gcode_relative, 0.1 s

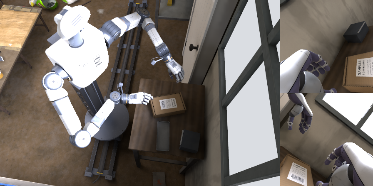R 432 128 172, 53 45 -72, 55 46 69, 26, tips 15 19 125, 15 75 125, 7 44 74, -10 40 66, -21 39 60. L 483 354 197, 28 -4 -96, -94 17 -28, 42, tips 15 -19 125, 21 -75 126, 4 -75 126, -13 -76 122, -27 -77 109. Base. Camera 812 -361 1435, -32 35 -88, 77 63 -3

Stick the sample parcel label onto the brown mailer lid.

M2
